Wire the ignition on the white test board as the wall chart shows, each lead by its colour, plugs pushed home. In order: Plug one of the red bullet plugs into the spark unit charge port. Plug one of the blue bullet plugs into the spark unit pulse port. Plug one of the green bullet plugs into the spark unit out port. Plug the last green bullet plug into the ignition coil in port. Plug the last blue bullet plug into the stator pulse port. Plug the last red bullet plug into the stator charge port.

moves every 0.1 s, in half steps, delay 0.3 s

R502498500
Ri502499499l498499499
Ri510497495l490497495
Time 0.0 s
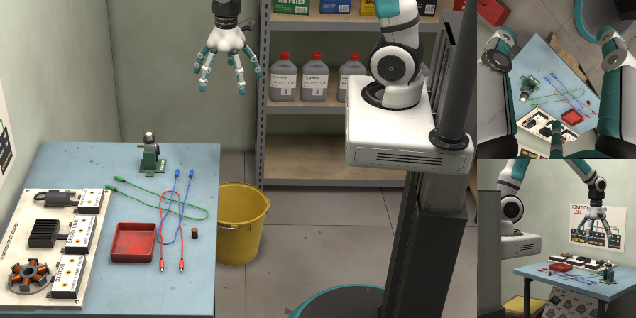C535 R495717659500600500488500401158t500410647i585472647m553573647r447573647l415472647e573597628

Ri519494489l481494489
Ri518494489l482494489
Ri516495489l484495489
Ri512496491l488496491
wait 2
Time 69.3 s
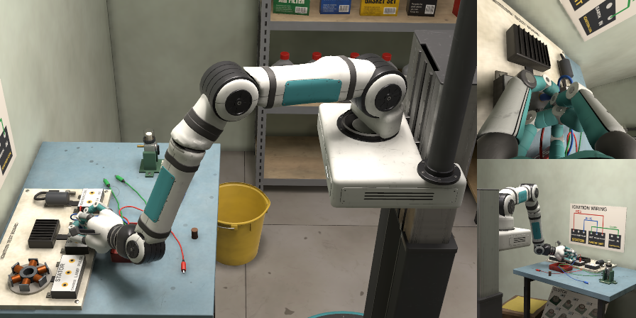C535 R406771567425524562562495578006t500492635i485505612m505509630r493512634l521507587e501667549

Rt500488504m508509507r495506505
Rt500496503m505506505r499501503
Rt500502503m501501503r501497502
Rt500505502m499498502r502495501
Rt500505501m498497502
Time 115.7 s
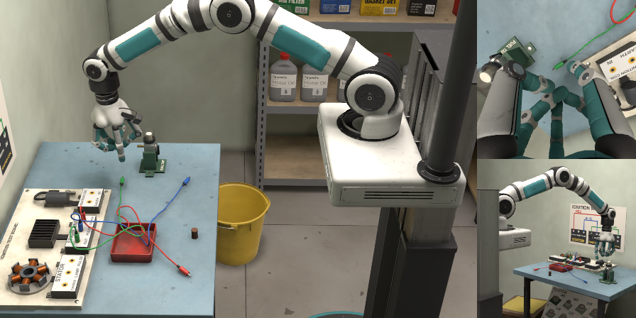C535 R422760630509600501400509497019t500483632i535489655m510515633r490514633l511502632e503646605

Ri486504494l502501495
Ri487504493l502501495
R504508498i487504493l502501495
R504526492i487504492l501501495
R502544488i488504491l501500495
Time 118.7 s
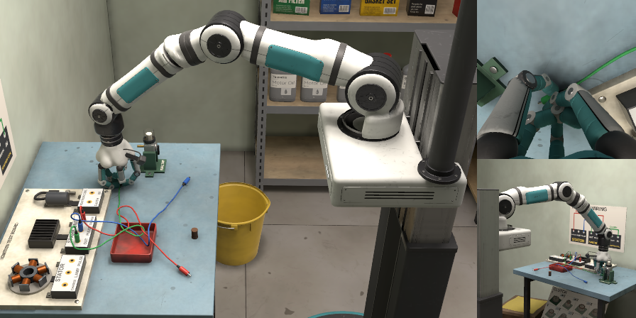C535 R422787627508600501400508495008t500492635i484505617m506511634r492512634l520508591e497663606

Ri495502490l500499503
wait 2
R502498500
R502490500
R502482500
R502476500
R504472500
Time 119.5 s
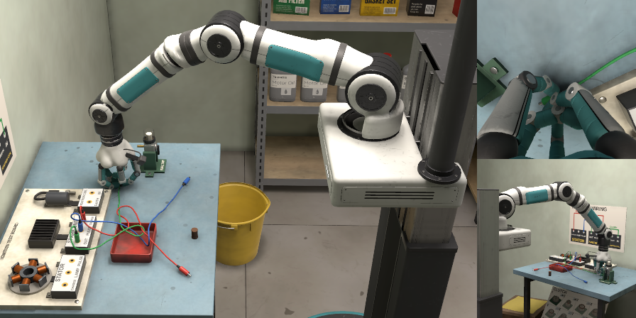C535 R422787627509600501400509495008t500494635i484505615m506512634r492514634l520508590e497662605

R504472500
R502482500
hold
hold
R504498500
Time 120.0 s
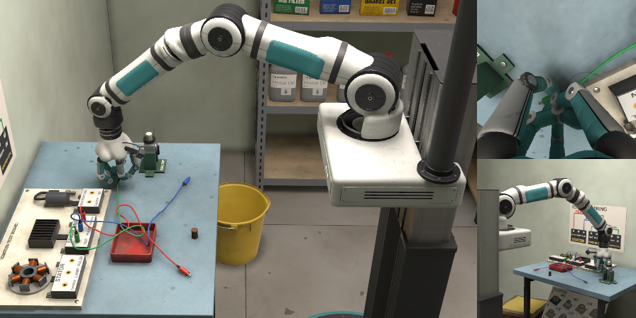C535 R422781627509600501400509495008t500494635i484505615m506512634r492514634l520508590e498658605

hold
hold
R502474500
R502446500500504504500
R504432500506518518500
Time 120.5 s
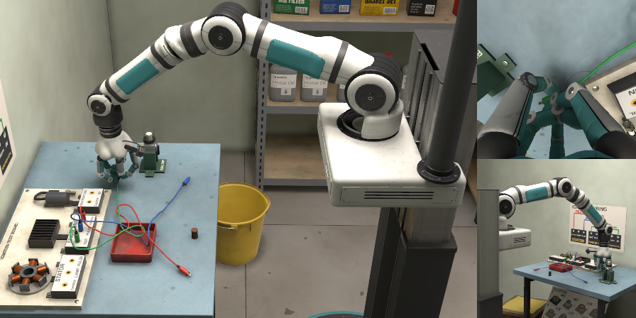C535 R422780627509600501401509495008t500494635i484505615m506513634r492514634l520508590e498658605

R506430500512534530500
R506434496510540538500
R504444494506540542500
R502452494500538544500
R500458492496538546500
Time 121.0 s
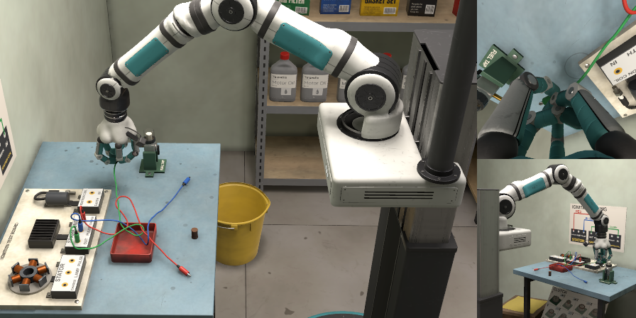C535 R422765627493600507401492513008t500495635i484505615m506513634r492515634l520508590e504642603

R498460488490536546500
R496464484486532544500
R494474486486528540500
R492482484484522534500
R490486482482518532500
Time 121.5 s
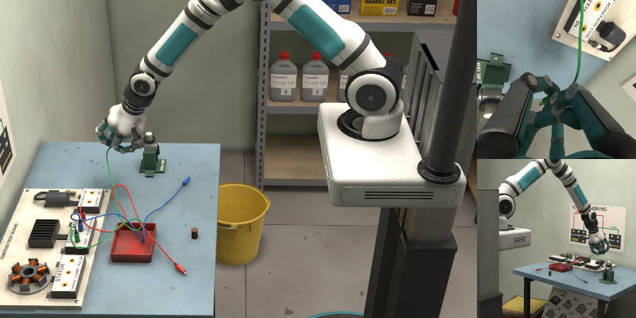C535 R420753624456589513424455547008t500494635i484505615m506513634r492515634l520508590e516623600

R486492478476518536500
R482498472468520540500
R480506468462520542500
R482514468458518540500
R480518470456514538500
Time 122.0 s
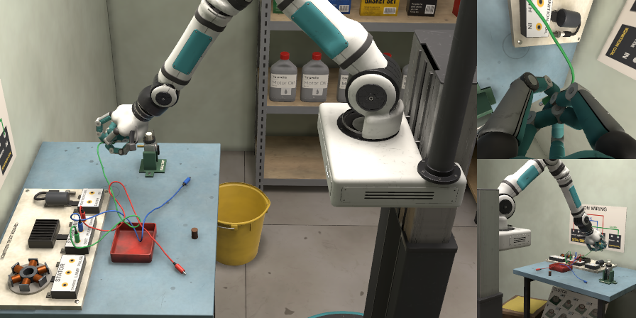C535 R415748618428568509458446573008t500494635i484505615m506513634r492515634l520508590e518621598

R480522470454510538500
R480528470452506536500
R480538470454504534500
R482552474462502526500
R484562478474500518500
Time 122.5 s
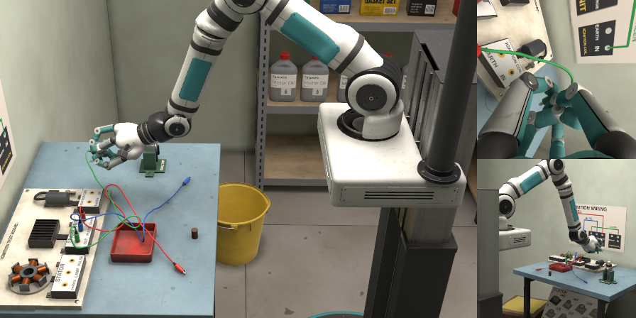C535 R409752609410543498483469593008t500495635i484505615m506513634r492515635l520508590e510631600

R492556486486500510500
R498544494
R502524498
hold
hold
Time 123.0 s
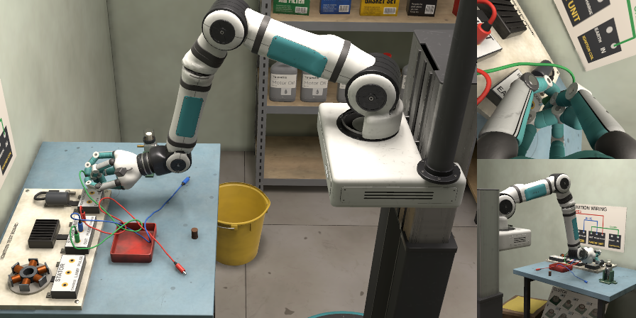C535 R404767603403524491489491599008t500494635i484505615m506513634r492515634l520508590e498655602

hold
R502502500
R502504500
R500504502
R500502504
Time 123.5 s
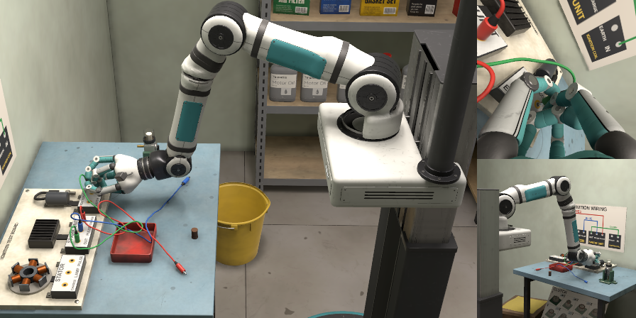C535 R404768603403524491489491599008t500495635i484505615m506513634r492515634l520508590e498656602

R500502504
R500504504
R500504502
R502504500
R506504502
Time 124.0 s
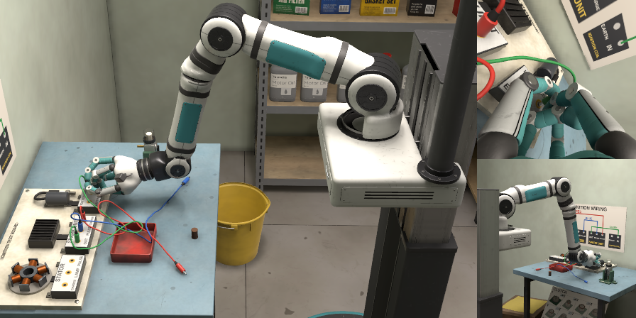C535 R403770604403524491488491599008t500495635i484505615m506513634r492515635l520508590e498658602

R508506504
R512506504
R514508504500500500500
R516510504
R516510506
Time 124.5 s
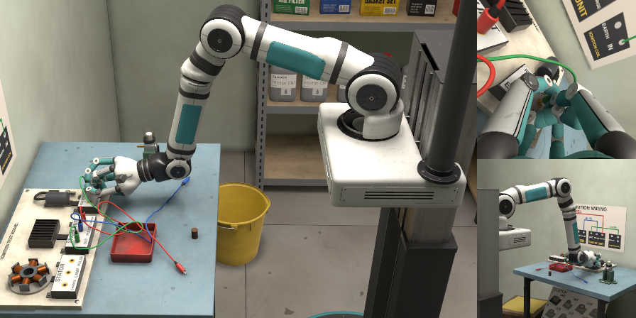C535 R404770604403524491488491599008t500494635i484505615m506513634r492515634l520508590e497658602

R514510504
hold
hold
R510508504
hold
